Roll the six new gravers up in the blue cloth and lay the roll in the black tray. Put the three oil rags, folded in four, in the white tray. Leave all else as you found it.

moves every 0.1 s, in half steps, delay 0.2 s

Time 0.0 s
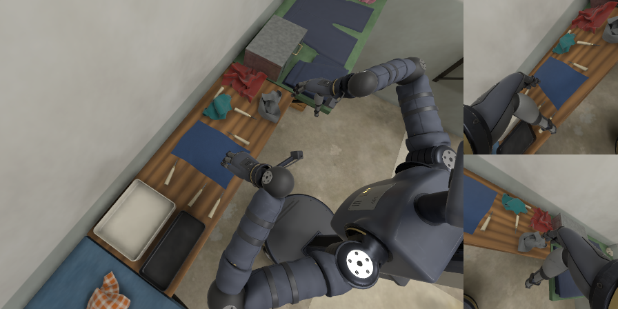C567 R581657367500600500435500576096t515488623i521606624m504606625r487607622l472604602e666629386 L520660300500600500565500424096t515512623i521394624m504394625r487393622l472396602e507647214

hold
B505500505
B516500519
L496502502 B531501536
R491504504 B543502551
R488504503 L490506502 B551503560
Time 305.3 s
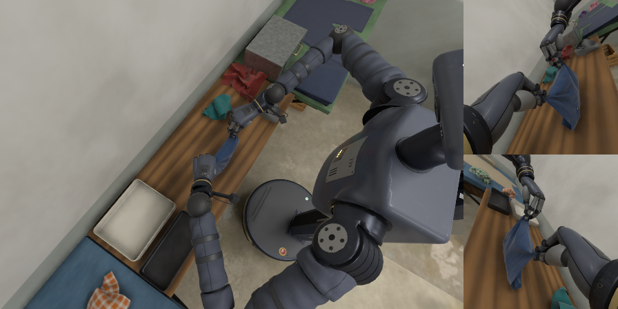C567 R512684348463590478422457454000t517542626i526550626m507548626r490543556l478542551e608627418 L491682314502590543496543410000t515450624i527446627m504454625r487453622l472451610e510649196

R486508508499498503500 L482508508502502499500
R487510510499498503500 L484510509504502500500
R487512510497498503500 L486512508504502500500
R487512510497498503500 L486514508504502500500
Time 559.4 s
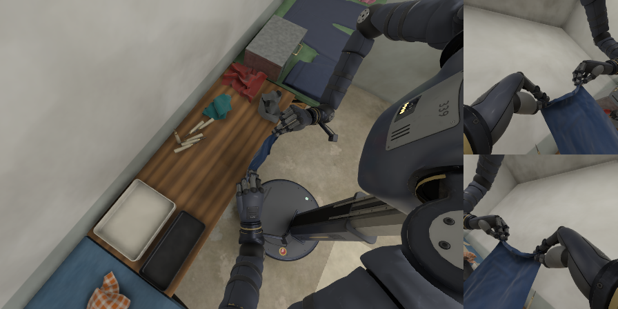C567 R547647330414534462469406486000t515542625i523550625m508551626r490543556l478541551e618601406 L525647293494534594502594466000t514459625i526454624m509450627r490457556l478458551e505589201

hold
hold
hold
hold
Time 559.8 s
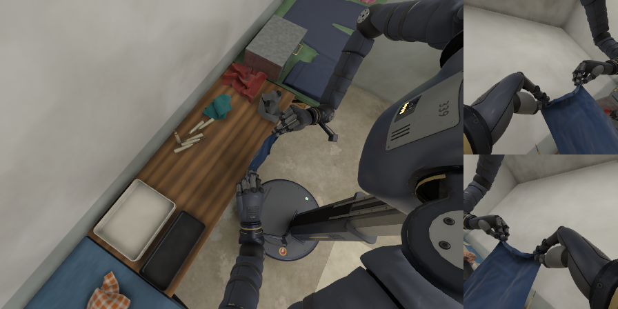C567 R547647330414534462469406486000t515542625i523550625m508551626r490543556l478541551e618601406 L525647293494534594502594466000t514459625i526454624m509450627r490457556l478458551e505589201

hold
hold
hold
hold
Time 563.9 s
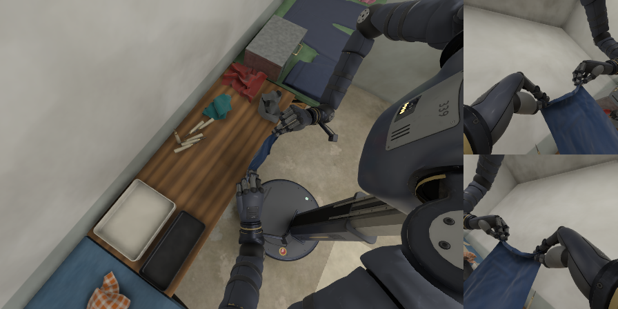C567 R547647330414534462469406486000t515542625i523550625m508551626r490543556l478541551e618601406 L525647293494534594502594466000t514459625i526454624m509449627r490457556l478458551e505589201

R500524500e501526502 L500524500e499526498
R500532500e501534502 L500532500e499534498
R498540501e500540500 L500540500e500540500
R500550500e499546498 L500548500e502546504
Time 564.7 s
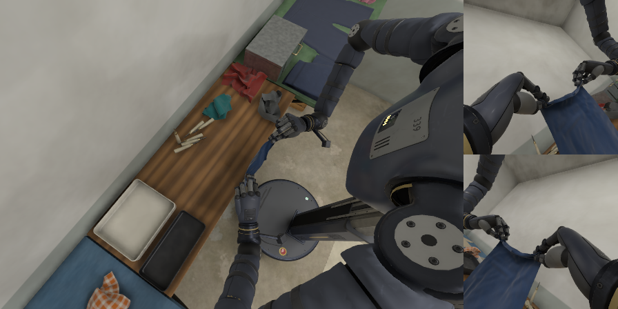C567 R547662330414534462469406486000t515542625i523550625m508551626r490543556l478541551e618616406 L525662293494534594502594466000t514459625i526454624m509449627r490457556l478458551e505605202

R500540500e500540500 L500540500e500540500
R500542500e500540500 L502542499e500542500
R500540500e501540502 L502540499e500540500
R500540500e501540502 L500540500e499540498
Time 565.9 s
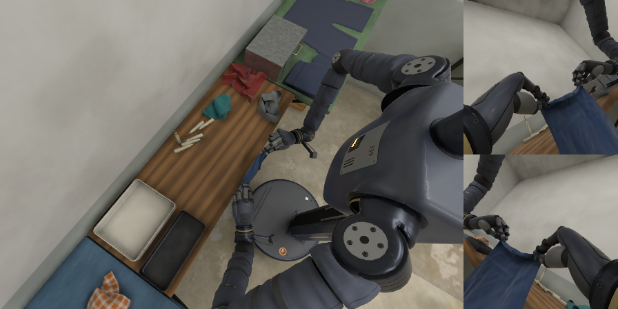C567 R547690329414534462469406486000t515542625i523550625m508551626r490543556l478541551e618644406 L525690293494534594502594466000t514459625i526454624m509449627r490457556l478458551e505632202

R500538500e501538502 L500538500e499538498
R500540500e501538502 L500540500e500540500
R500536500e501538502 L500538500e499538498
R500528500e502534506 L500528500e499532494
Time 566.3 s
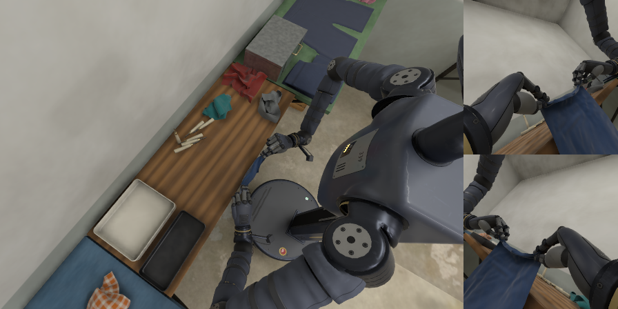C567 R547698330414534462469406486000t515542625i523550625m508551626r490543556l478541551e618653406 L525698293494534594502594466000t514459625i526454624m509449627r490457556l478458551e505641202

R500520500e502524506 L500518500e499522494
L502508499
L502502499
hold
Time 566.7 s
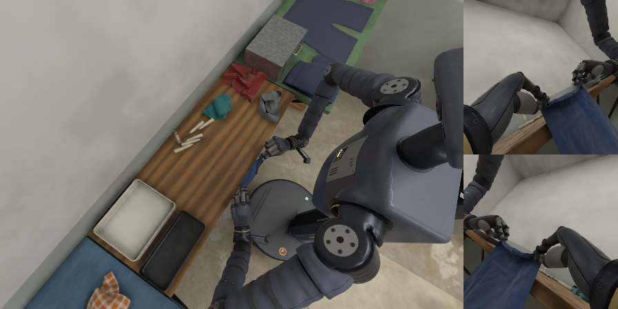C567 R547704330414534462469406486000t515542625i523550625m508551626r490543556l478541551e619658407 L525704293494534594502594466000t514459625i526454624m509449627r490457556l478458551e505646200

hold
R500502500
hold
hold
hold
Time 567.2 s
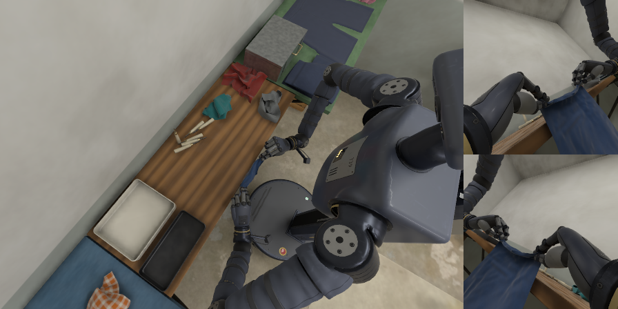C567 R547704330414534462469406486000t515542625i523550625m508551626r490543556l478541551e619658406 L525704293494534594502594466000t514459625i526454624m509449627r490457556l478458551e505646201

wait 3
R490500507501502493500 L488500507493498499500
R477500512504504483500 L475500513485496496500
R467500519504506479500 L467500519480494493500
R459498522504508474500 L459498522475492491500
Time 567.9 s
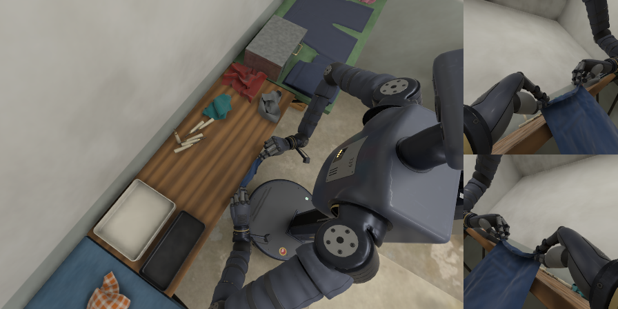C567 R545704331416540464463408485000t515542625i523550626m508551626r490543556l478541551e619656408 L522704294493539592504592461000t514459625i526454624m509449627r490457556l478458551e504644200

R456498523503510472500 L456498523474490489500
R454500524502510473500 L455500526476490489500
R456500525498510475500 L456500525477490488500
R460500524497510477500e486482508 L459500522479490487500
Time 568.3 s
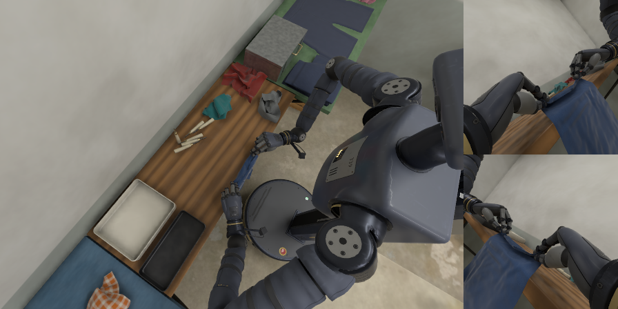C567 R535705336423557470445418486000t516542625i524550626m508551626r490543556l478541551e618652410 L512705299491556582514582445000t514459625i526454624m509449627r490457556l478458551e503638198

R462502523497510477500 L461500521482490488500
R461502521495510478500 L462502523484490487500
R461502521494510481500 L460502524486490487500
R462502523493510483500 L462504523487488486500
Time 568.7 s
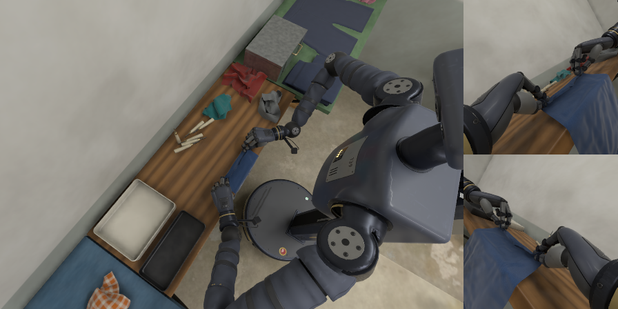C567 R525706342433569474429430495000t516542625i524550626m508551627r490543556l478541551e615649412 L502705304492569572528571435000t514459625i526454624m509449627r490457556l478458551e502635198

R462502523493512483500 L462504523489488485500e487494516
R462504523493512483500 L462504523489488485500
R460504524491512484500e470486502 L462504523490488487500
R462504523492512486500e468486501 L462504523490490487500
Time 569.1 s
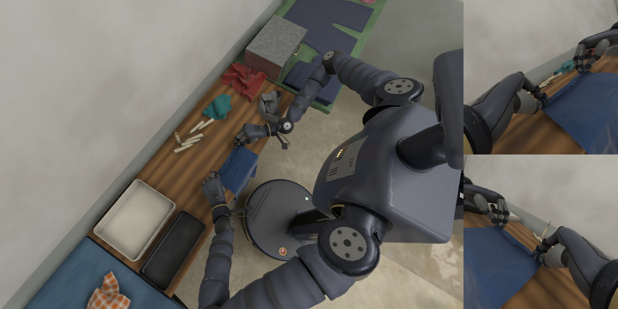C567 R518706346439575475422438503000t516542625i524551626m508551627r490543556l478541551e611647412 L495706309494575566540562433000t514459625i526454624m509449627r490457556l478458551e499634201

R459506526494512487500e469488498 L458504524491490489500
R455508528494512487500e468488496 L457506527491488489500
R454506529493512488500e467488494 L454508529491486489500
R454506529493512488500e467488494 L454508529491488489500m496514492
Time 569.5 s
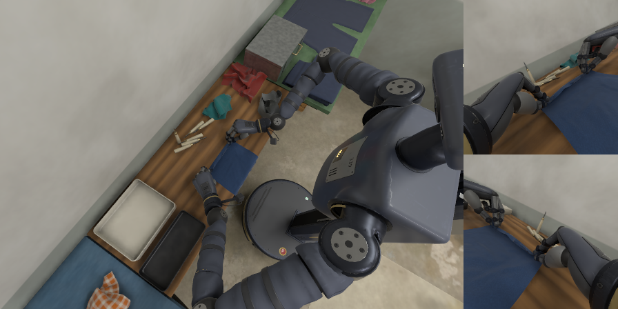C567 R509708351445580475416447514000t516542625i524551626m508551627r490543556l478541551e603644411 L486708314497580560552553433000t514459625i526454624m509449627r490457556l478458551e496634206

R457508527495512489500e469492494 L457508527493490490500
R462508523496510491500e472492495 L462508523494490492500
R471506519495508493500e478492494 L468504518496492495500e494508518
R480502513496506495500 L479502511497494497500t504476490
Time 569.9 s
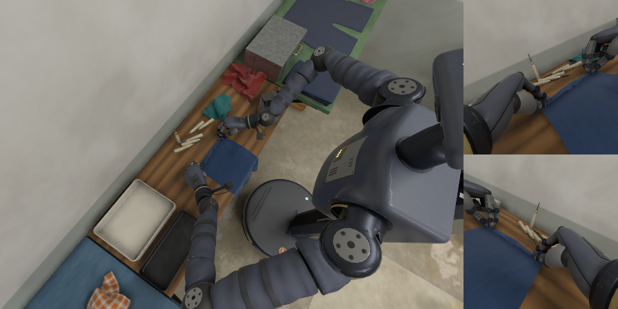C567 R499710357450583476414455524000t516542625i524551626m508551627r490543556l478541551e597642410 L476710320499583555561544435000t513459625i526454624m508449627r490457556l478458551e493633214

L491502504
R499500503 L496500502500498500500
R501500502
hold
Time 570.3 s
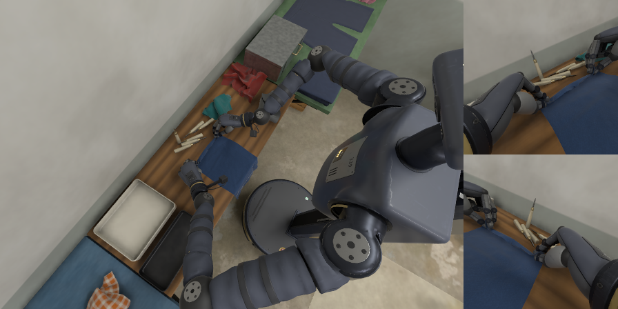C567 R496711359451584476414457527000t516542625i524551626m509551627r490543556l478541551e595642409 L473710322499584554564543436000t513459625i526454624m508449627r490457556l478458551e492634215

hold
hold
hold
hold
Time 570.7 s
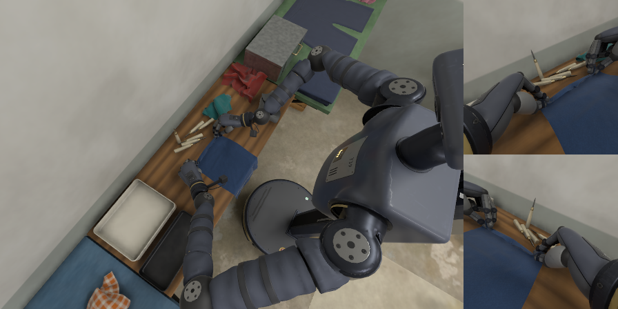C567 R496711359451584476414457527000t516542625i524551626m509551627r490543556l478541551e595642409 L473710322499584554564543436000t513459625i526454624m508449627r490457556l478458551e492634216

hold
hold
hold
hold
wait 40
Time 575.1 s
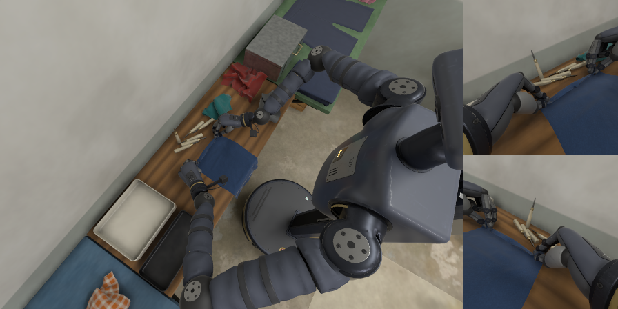C567 R496711359451584476414457527000t516542625i524551626m509551627r490543556l478541551e595642409 L473710322498584554564543436000t513459625i525454624m508449627r490457556l478458551e492634216

hold
hold
hold
hold
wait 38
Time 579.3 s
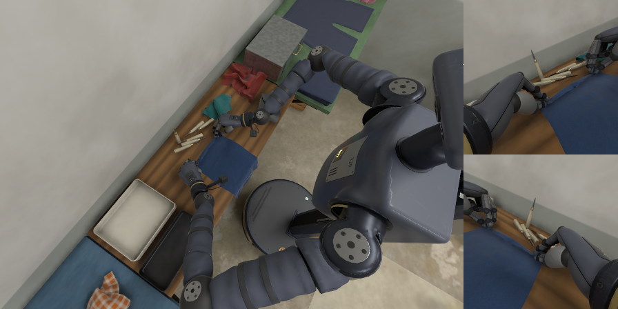C567 R496711359451584476414457527000t516542625i524551626m509551627r490543556l478541551e595642409 L473710322498584554564543436000t513459625i525454624m507449627r490457556l478458551e492634216

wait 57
Rt501521491i497489495m497489493r500500501l500500501 Lt504479491i496506497m498512493r500501501l500500501
Rt500509496i499496498m497496496r500499502l501499503 Lt503490496i497500499m498504496r500502504l501501504
Rt499498499i500506501m498503498r500498505l501498507 Lt502501499i499492501m498497498r500502508l501502507
Rt499494500i500507501m499505499r500498508l500498504 Lt502504500i499490502m498494499r500502508l500502504
Rt499494500i499506499m499505499 Li501488501m499495499
Rt499495500i500502499r500500504l500500502 Lt503503500i500491499r500500502l500500502
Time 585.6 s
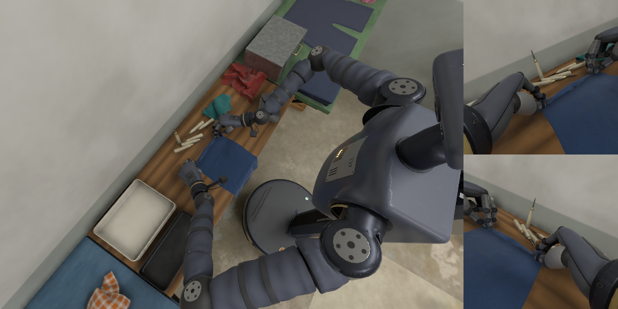C567 R496711359451584476414457527000t516542624i524554626m507553625r490541560l479540556e595642409 L473710322498584554564543436000t512460624i523452625m507447626r490459562l479460556e492634215

Rt500498500i500500499m499501500r500500502 Lt501501500i500493499m500499500r500500502
Rt500499500i500501500m500501500 Li500498500r500500501
Rt500498500i500502500m500502500r500500501l500500502 Lt499502500i500498501m500498500l500500501
Rt500499500i500501500m500501500 Lt499501500i500501500m500499500
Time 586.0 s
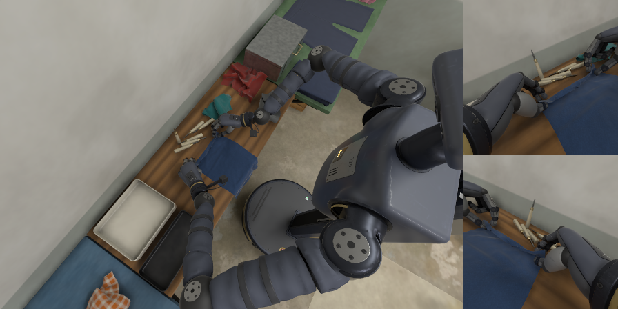C567 R497711359451584476414457527006t515536624i524557625m506557625r490540565l479539558e595642409 L473710321498584554564543436006t516463624i523442625m506443625r490460566l478460558e492634215

Rt500496500i500503500m500504500 Lt500504500i500497500m500496500
hold
Lt500503500
Rt500497500i500501500
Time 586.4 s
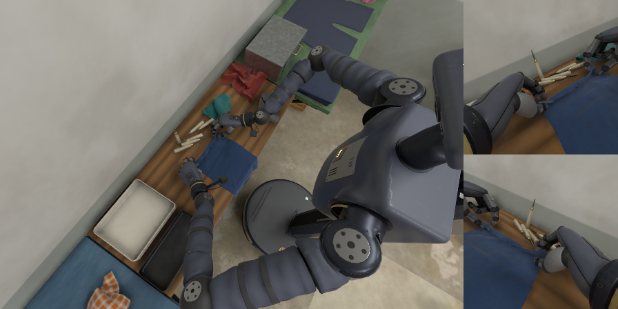C567 R496710359451584476414457527011t515535624i524560625m506560625r490540566l478539560e595641409 L473710321498584554564543436010t515466624i523440625m506440625r490460566l478460559e492634215

Rt500494500i500503500m500502500 Lt500505500i500497500m500497500
Lt500506500
Rt500494501
Rt500493501i500502500m500502500 Lt499505500
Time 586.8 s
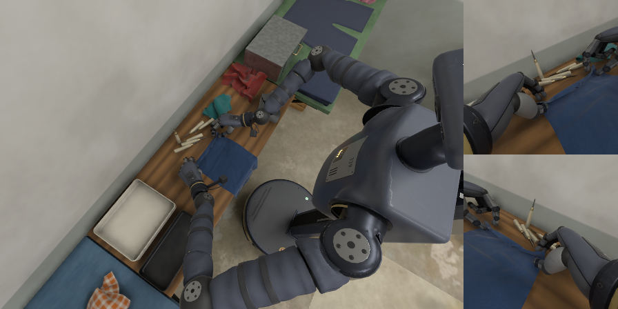C567 R496710359451584476414457527016t515532624i524562625m506563625r490540566l478539560e595641409 L473710322498584554564543436015t515468624i523437625m506437625r490460566l478460559e492634215

Rt500492501i500503500m500503500 Lt499507501i500498500m500498500
Rt500491501 Lt499508501
Li500498500m500498500
Rt499492501
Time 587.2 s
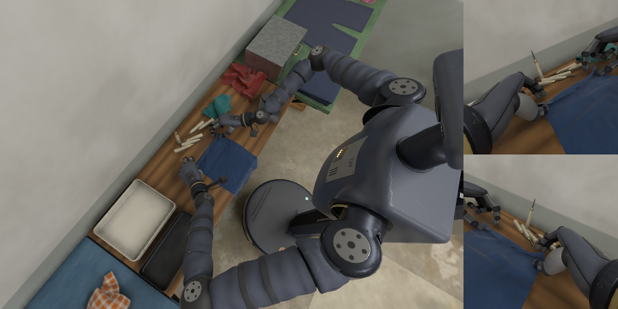C567 R496710359451584476414457527022t516529624i524566625m506566625r490540566l478539560e595641409 L473710322498584554564543436021t516471624i523435625m506435625r490460566l478460559e492634215

Lt499507501
Rt498492502 Lt498507501
Rm500501500 Lt498508501i500499500m500499500
R501482502500504496500 L499484494499498494500
R505452507500508489500t498491501i500501500 L491454484497492488500t498509501
R504440509500512485500t499499500e482432514 L487440484497488484500t500501500
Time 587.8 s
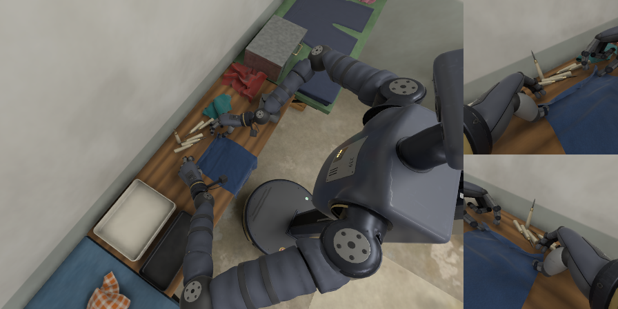C567 R497710359451584476414458527025t516527625i524567625m506567625r490540566l478539560e594640410 L473710321499584554564542436025t515474624i524433626m507433625r490460566l478460559e492632215

R507454510502516484500t500504499i500501500m500501500e475438507 L492448491500486480500t501496500
R502472510502518484500t501505499 L493464499504486479500t501494500
R498484512502518484500i500501500 L488476503506486478500t501497500m500499500
R493488514503516486500 L482482508508488477500t500498500
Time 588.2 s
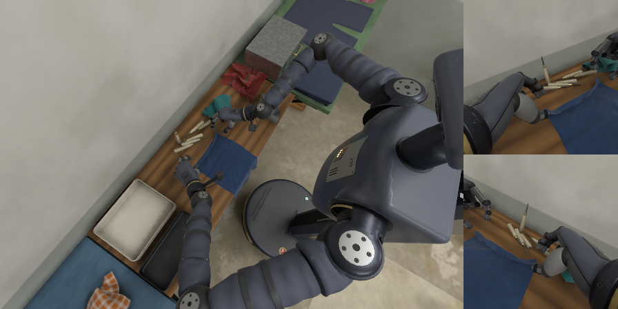C567 R498699361458589481413467536030t514523625i524568625m506568625r490540566l478539560e590627412 L472698319505584554575533443029t514477625i524433626m507433625r490460566l478460559e491623212

R492490517503518488500m500501500 L479484511510488478500
R490492517503518488500 L477488512511486480500
R486494517503518486500t500499500i500501500 L473490514513486479500i500499500
R484496518503520486500 L470492515513486479500e503526503
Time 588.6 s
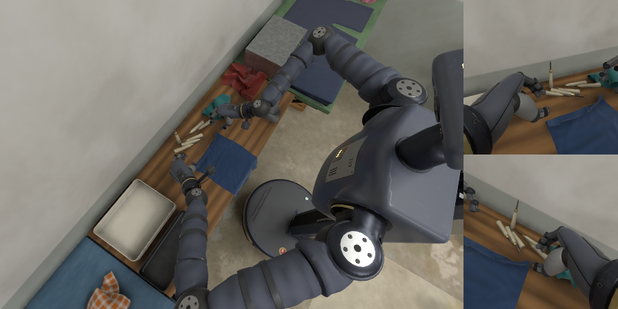C567 R497697365466593488416475548029t515525624i524568625m506569625r490540566l478539560e585623410 L468694321513578561585523453027t515474625i524433626m507432625r490460566l478460559e491622212

R482496519503520486500 L470496517514486481500t500501500e505532502
R480498519502518484500 L469500520513486484500e503530507
R481502521502520484500 L467502525511486485500e501532517
R477510523501522482500 L467506540512484482500
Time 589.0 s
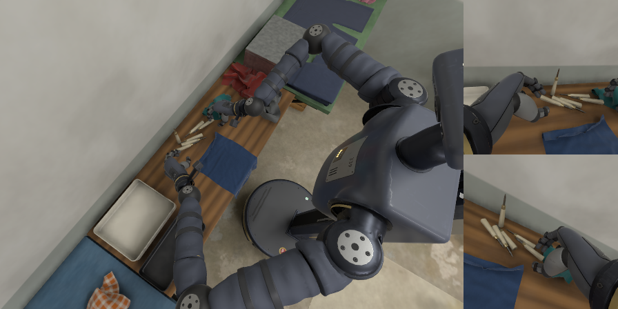C567 R493696369475597494421483559030t515524624i524569625m506569625r490540566l478539560e578619406 L461693325517569570592513464028t515474625i524432626m507432625r490460566l478460559e492628213

R472522525498522479500 L467514555512484482500
R473528523496520480500e462504468 L470518561510486487500e498540555
R477524518497518484500e468504470 L475516554507488491500e500534550
R486514513499510492500 L486510534504490494500l501501501
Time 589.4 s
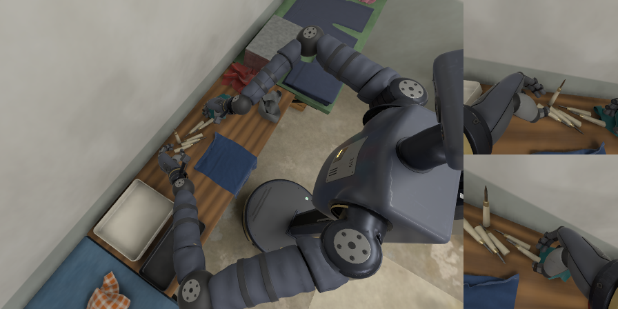C567 R488701375491599496431497573030t515524624i524569625m506569625r490540566l478539560e570619400 L453695337517559579597503477028t515475625i524432626m507432625r490460566l478460559e491636223

R495504504501504497500 L495502513
L501498502
R499500498500500500500 L502498499500500500500
R500500500
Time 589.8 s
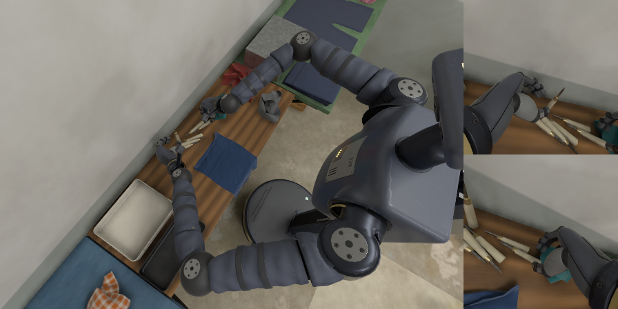C567 R486703377495600496435500576030t515524624i524569625m506569625r490540566l478539560e568620397 L451696341516557580598500481028t515475625i524432626m507432625r490460566l479461560e491639228

R500500500
hold
Rt500501500
R499504498502500499500t501506499i500498499m500498499r500500499l501500499 L502502504
